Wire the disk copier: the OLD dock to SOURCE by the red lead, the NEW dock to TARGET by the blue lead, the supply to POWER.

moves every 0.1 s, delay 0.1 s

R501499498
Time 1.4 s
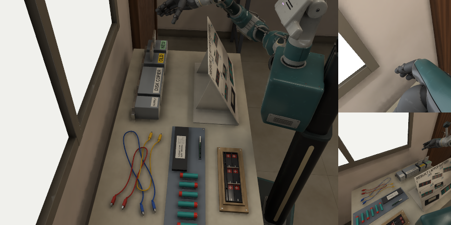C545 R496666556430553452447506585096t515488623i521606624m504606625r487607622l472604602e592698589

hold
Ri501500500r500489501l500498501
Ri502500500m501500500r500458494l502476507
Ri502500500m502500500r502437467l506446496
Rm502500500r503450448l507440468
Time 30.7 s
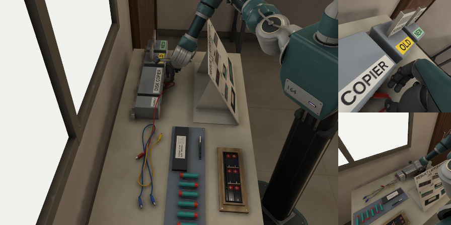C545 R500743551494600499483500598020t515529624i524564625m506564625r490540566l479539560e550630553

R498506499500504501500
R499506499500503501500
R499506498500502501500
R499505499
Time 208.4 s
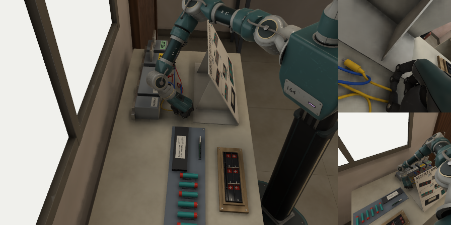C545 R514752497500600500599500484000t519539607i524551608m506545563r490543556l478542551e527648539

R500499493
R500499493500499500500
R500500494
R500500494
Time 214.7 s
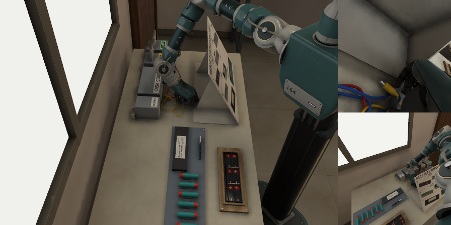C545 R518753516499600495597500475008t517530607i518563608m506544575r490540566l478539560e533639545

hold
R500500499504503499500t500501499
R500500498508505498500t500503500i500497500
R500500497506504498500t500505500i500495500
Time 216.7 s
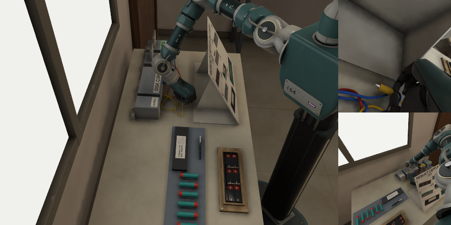C545 R517747516501600503595500470000t517536606i519552608m507544567r490540559l479540554e534637545

Rt501504498i501496498r500502500l500501500
R501499500
hold
R501499500501499500500t501505498m500500501r500500501l500500501
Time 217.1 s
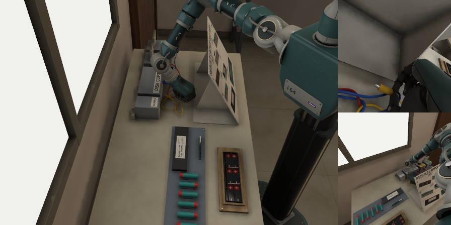C545 R516746516501600503595500470000t517536606i519552608m507544566r490542559l478540553e535636546

R501497499501494500500
R501494499500488500500
R501490499500482500500
R501488500500478500500
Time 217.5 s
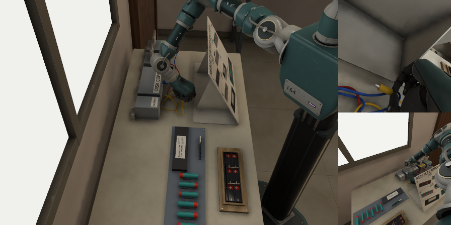C545 R516744516501600503598500481000t517536606i519552608m507544566r490542559l478540554e534636545

R501488500500477500500
R501489500500476500500
R499491500500476501500m500500501
R498494500500476501500t500504498m500501500
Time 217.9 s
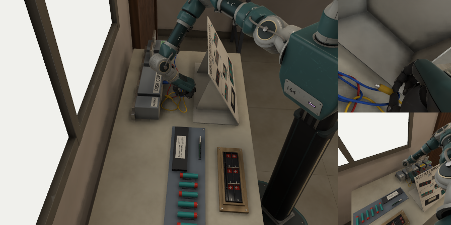C545 R516740516499600503599500514000t517536607i519552608m507544567r490542559l478540554e535636546

R495497500501475500500r500500499
R494499499501475500500m500500499l501500499
R493500499501475500500
R493500499500475500500
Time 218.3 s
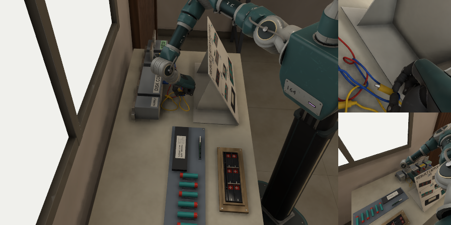C545 R513739517498600503588501548000t517536606i519552608m507544566r490542559l479540554e533638544

R493500500500475500500
R493500500500475500500
R492500500500475501500
R492500500500475501500
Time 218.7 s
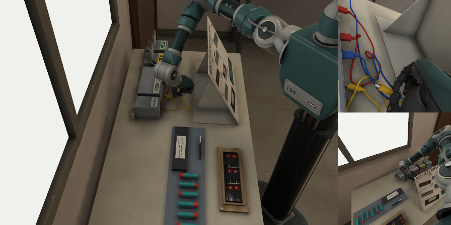C545 R510739517497600502565500576000t517536606i519552608m507544566r490542559l479540553e532639544

R493501501501476501500
R494503502501478500500
R494505504500480500500
R493507506500481500500
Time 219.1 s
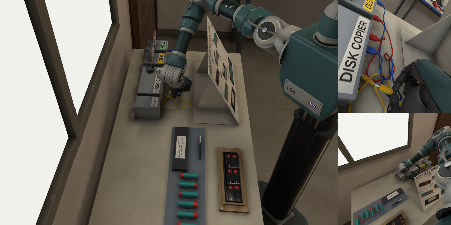C545 R506740517496600502537500593000t517536606i519552608m507544566r490542559l479540553e532640544

R494507506500484500500
R496505505500489500500
R498502503500494501500
R500500501
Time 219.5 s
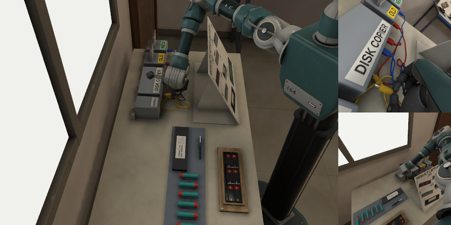C545 R504742519496600501518500598000t517536606i519552608m507544566r490542559l479540553e532639544

hold
hold
R498503499500501499500
R496506499499502498500
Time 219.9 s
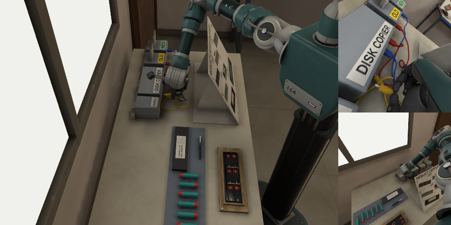C545 R503743520496600501517500599000t517536606i519552608m507544566r490542559l479540553e532640544

R495506499
R496502500
R498500500500500500500
R498499500
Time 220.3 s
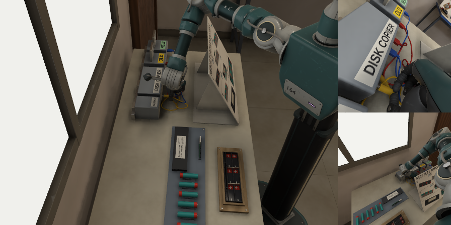C545 R501745520498600500518501598000t517536606i519552608m507544566r490542559l479540553e531641543

R498499500
R498499500
R498500500
R497500499
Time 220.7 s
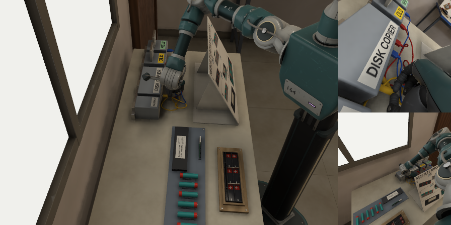C545 R500745520498600500518501598000t517536606i519553608m507544566r490542559l479540553e531641543

R496499499t501504498
R495499500t502505498i501495497m500500499l500501500
R495499500r499501498l500501499
R494500499t502506497i501493496m500501498
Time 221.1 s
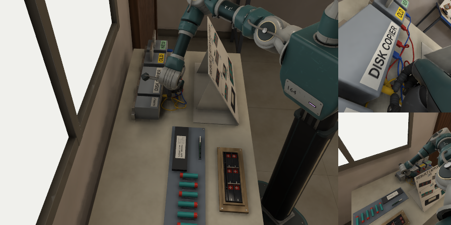C545 R500745520498600500518500598000t516537606i520553609m507544565r490542559l479541553e531642543

Rt502507496m500501498l500501498
Rt502508496i501492495
Rm500500499r500501499
hold
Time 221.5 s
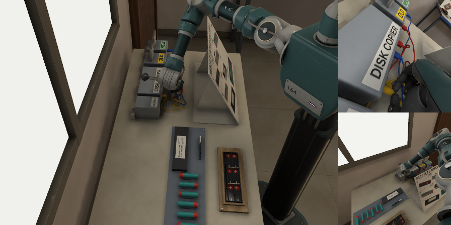C545 R499745520498600500518501598000t515537606i519553609m507545563r490543557l478542551e531642543

R496499500t503509496i502490494
R493499500t504511494i503488492
R489499500t504512493
R487498499
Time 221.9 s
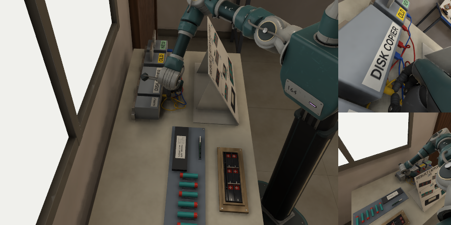C545 R499745520499600500518500598000t514538606i519553609m507545563r490543556l478542551e530643543

R486498499
R486498499
R487499498
R491499498
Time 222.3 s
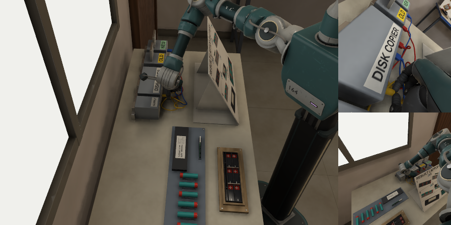C545 R498745521499600500518500598000t513538606i519554609m507545563r490543556l478542551e530643543

R495498497
R499498497
R502499497
R503499497
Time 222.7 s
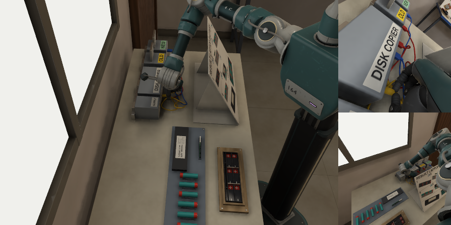C545 R499745520498600500518501598000t514538606i519553609m507545563r490543556l478542551e530642543

R504499498
hold
hold
R502499499
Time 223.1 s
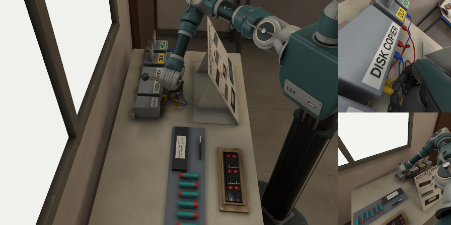C545 R499745520498600500518501598000t516538606i519553609m507545563r490543556l478542551e531642543

hold
R501499499
R495499500
R489499501
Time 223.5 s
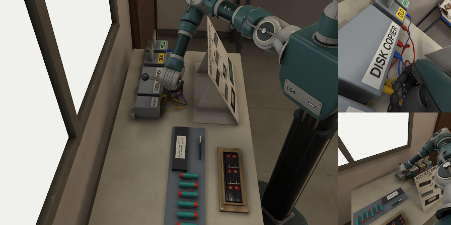C545 R499745520498600500518501598000t516538606i519553609m507545563r490543556l478542551e531642543

R486499501
R484499501
R484499500
R483498500
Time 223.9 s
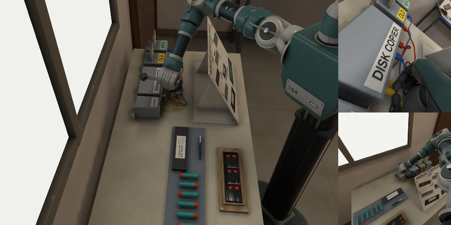C545 R498745521499600500518500598000t513538606i519553609m507545563r490543556l478542551e531643542

R483498499
R485498498
R491498497
R499499497
